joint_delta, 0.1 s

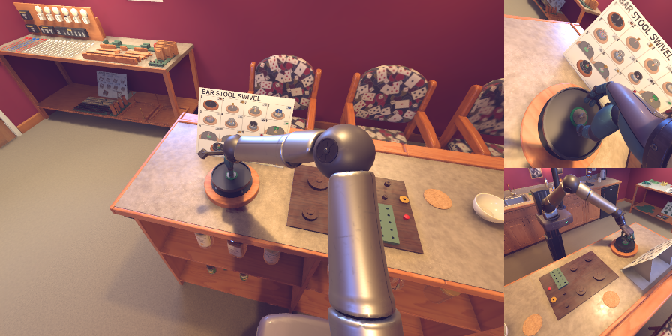R joints -16 56 34 75 109 -32 -117, 608 390 103, -1 2 -100, 93 36 0, 48, tips 16 15 124, 24 78 125, 7 78 125, -10 40 63, -21 39 58. Torso joints 887. Base. Camera 22 174 772, 67 15 -73, 22 -98 0

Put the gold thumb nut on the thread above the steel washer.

R531468528516526479467499t500499500i500500500m500500500r500500502l500500501
